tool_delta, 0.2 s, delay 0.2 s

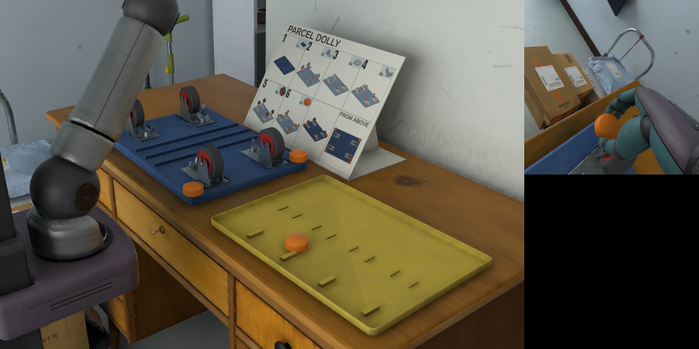R -374 553 1519, -1 100 -2, -91 0 41, 35, tips 15 21 124, 24 72 125, 6 71 125, -10 43 55, -22 42 50. Base. Camera 661, 0 44 90, 100 0 0

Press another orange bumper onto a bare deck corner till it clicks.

R478530551500499501485t503530491i497484496m499486495r500500500l501500501 B500500500
